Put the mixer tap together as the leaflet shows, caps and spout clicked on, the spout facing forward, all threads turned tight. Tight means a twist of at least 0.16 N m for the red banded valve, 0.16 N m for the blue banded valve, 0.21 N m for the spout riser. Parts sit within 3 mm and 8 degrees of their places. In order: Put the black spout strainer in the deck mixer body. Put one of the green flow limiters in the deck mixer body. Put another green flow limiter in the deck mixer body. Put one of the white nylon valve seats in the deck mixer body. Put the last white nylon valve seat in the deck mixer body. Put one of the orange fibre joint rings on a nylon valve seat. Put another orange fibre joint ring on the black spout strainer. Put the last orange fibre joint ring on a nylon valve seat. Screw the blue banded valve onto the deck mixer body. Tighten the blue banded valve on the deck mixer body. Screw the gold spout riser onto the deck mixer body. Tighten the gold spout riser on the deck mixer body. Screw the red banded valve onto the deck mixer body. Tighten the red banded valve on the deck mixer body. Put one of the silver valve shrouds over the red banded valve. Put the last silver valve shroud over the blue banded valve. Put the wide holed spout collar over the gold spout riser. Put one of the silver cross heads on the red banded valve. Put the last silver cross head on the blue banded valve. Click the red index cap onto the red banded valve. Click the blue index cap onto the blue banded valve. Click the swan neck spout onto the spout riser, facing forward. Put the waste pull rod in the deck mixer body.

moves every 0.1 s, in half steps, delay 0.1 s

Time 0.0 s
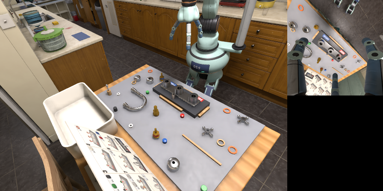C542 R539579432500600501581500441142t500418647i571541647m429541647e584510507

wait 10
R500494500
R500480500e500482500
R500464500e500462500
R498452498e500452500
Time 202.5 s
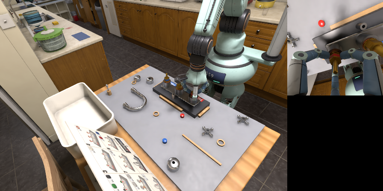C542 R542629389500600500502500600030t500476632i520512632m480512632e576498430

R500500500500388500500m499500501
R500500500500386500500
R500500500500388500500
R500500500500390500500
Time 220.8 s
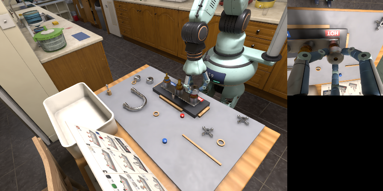C542 R542620389507599490516489402040t500473646i524514646m476515646e579494438

R500508500
R500510500
R500510500
R500510500
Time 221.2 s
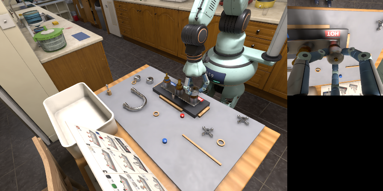C542 R542622389507599490516489402040t500473646i524514646m476515646e578494437

R500510500
R500510500
R502510500
R502512500
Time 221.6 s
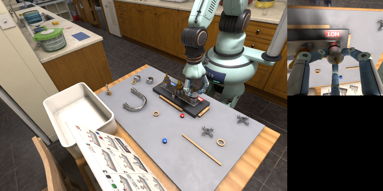C542 R542624389507599490516489402040t500473646i524514646m476515646e577495436

R500512500
R500508500
hold
hold
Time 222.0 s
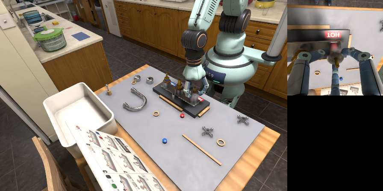C542 R542626389507599490516489402040t500473646i524514646m476515646e576496435

Rt500508497i490495496m510495496
R500498500t500503499i496498499m504498499
R500496500t500499500i501500500m499500500
R500494500t500497500i503501500m498501500
R498486500t500495500i504502500m496502500
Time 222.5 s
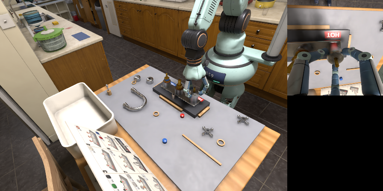C542 R542625389507599490516489402044t500471646i526515647m474515646e576496435

R498474500t500493500i507504500m494504500
R500464502i505503500m496502500
R502456500
R500456500i501500500
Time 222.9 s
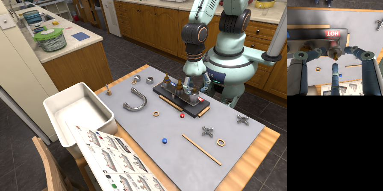C542 R542616389506599489516489402056t500464646i532518647m469518646e580493439

R500464500
R500480500
hold
R500500500
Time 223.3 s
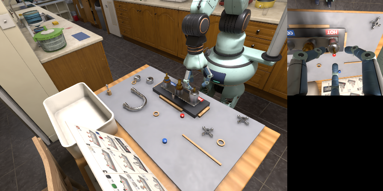C542 R542613389507599490516489402056t500464646i532518647m469518646e582491441

hold
R498498502t500498500i501501500m498501500
R488488510500502500500
R476478522500506500500
R459480535502510500500
